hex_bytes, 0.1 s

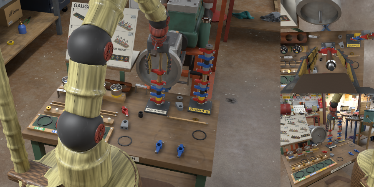R 96 809 1311, 5 97 22, 97 0 -24, 72. Camera 1806, 1 59 81, 100 -2 0

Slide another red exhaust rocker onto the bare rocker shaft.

800800800800800800557
